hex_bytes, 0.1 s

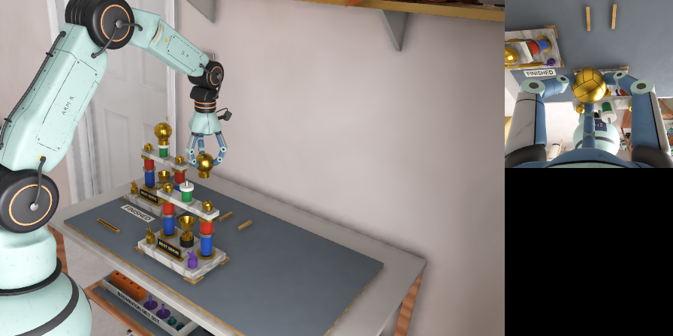R -108 503 1165, 0 100 1, 32 1 -95, 47, tips 0 -31 146, 27 16 146, -28 17 146. Base. Camera 754, 3 41 91, 100 -6 0

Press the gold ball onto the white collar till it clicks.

7998B177C7EF8188D8C5E800800800800800800800800800800800800
